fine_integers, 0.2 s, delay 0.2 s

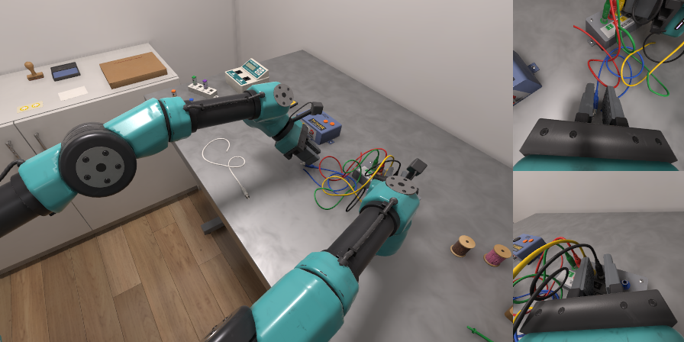R 1020 -90 60, 91 37 -16, 38 -93 0, 20. L 936 100 45, 45 -62 -64, -81 -59 0, 17. Camera 466 -251 567, 44 55 -72, 78 -63 0
102028,-8969,5976,-21783,-4265,-18503,1962,93616,9972,4546,22706,-11544,10585,1686

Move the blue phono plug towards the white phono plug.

102037,-8971,5972,-21781,-4266,-18503,1962,93759,9878,2346,22708,-11539,10582,1686
